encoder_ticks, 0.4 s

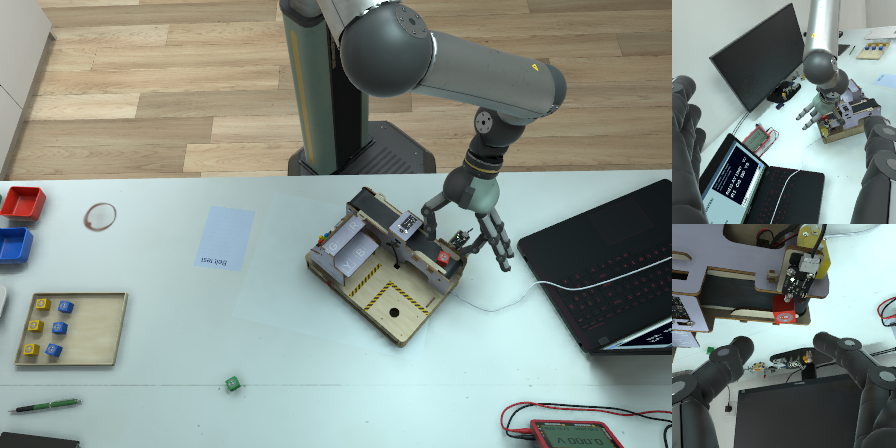R joints 80 27 -118 91 -84 -30 145, 509 -300 177, 16 -51 -85, 95 32 -1, 47, tips 0 -34 145, 23 103 129, 0 31 146, -23 103 129. L joints 49 48 -33 96 -62 37 114, 558 98 551, 1 -98 -18, -90 7 -43, 126, tips 0 76 145, 23 -74 147, 0 -74 147, -23 -74 147. Torso joints 907. Camera 669 -691 1030, -35 29 -89, 70 71 -4
2956,2350,700,3084,1098,1701,3697,47,0,-34,145,23,103,129,0,31,146,-23,103,129,2607,2597,1676,3145,1338,2474,3344,126,0,76,145,23,-74,147,0,-74,147,-23,-74,147,907

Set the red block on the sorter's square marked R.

2945,2327,648,3029,1169,1713,3669,34,0,-26,145,23,103,129,0,24,146,-23,103,129,2607,2597,1677,3146,1338,2474,3345,126,0,76,145,23,-74,147,0,-74,147,-23,-74,147,907
